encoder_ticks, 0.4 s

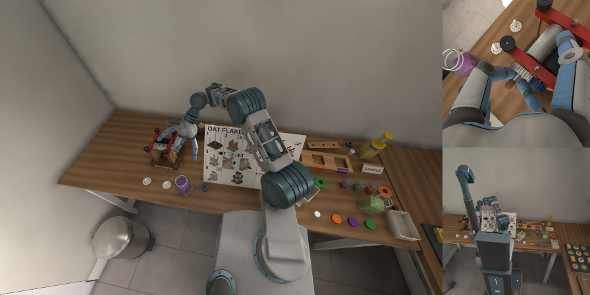R joints -6 -34 55 68 -62 46 96, 410 466 124, -49 39 -78, 85 0 -53, 11, tips 0 -15 155, 97 0 156, 0 15 155, -97 0 155. Torso joints 585. Base. Head 10 55. Camera 11 176 767, 56 10 -82, 17 -98 0
1979,1664,2679,2826,1346,2568,3143,11,0,-15,155,97,0,156,0,15,155,-97,0,155,585,0,0,2048,2162,2674

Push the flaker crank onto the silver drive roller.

1991,1656,2672,2838,1347,2566,3136,0,0,13,135,98,0,156,0,-28,118,-97,0,155,586,0,0,2049,2162,2674
